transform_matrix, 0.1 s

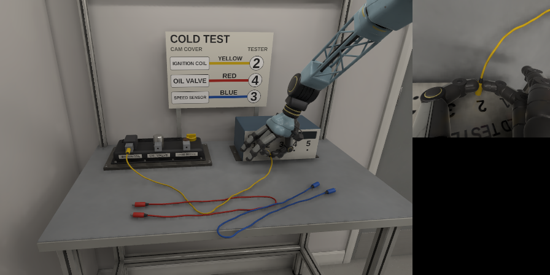R 802 -312 41, 23 23 -95, 26 92 29, 4, tips 0 -17 158, 30 94 176, 0 11 159, -30 95 177. Camera 162 384 498, 77 -50 -39, -54 -84 1
matrix: -0.937 0.265 0.229 0.802 0.316 0.921 0.227 -0.312 -0.151 0.285 -0.947 0.041; gripper: 0.004; thumb: 0.000 -0.017 0.158; index: 0.030 0.094 0.176; middle: 0.000 0.011 0.159; ring: -0.030 0.095 0.177

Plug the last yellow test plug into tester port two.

matrix: -0.938 0.256 0.233 0.804 0.308 0.924 0.225 -0.312 -0.157 0.283 -0.946 0.042; gripper: 0.003; thumb: 0.000 -0.018 0.158; ring: -0.030 0.095 0.176
